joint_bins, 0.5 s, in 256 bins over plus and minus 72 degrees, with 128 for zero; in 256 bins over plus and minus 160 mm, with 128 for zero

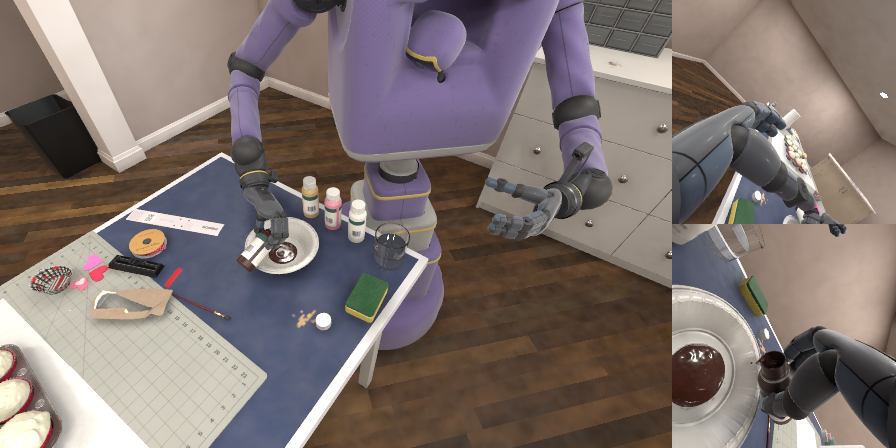R joints -34 33 14 114 52 -23 -55, 340 -412 97, 48 -27 -83, 76 60 24, 34, tips 17 8 106, 26 57 107, 7 57 107. L joints 35 16 -40 80 118 -40 8, 501 -23 304, -35 -94 4, -94 35 0, 83, tips 17 11 104, 26 -92 107, 7 -92 107. Torso joints 429. Camera 870 -346 689, -68 11 -72, 16 99 1

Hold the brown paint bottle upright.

133 143 133 128 151 103 146 59 128 128 128 128 128 128 128 128 128 128 128 128 128 128 128 128 255 128 128 128 128 128 128 128 128 128 128
